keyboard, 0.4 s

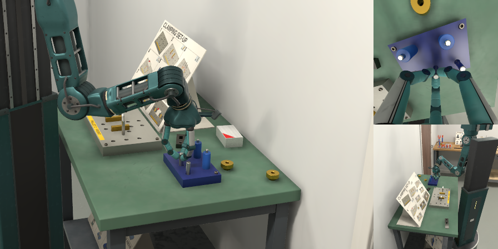R 10 731 1551, 0 100 0, -46 0 -89, 7, tips 0 -11 151, 10 6 151, -10 6 151. Base. Camera 787, 1 38 92, 100 -3 0

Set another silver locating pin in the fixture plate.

> a1 r26 w2 thumb 0 3 -3 index -4 -3 -4 middle 4 -2 -4
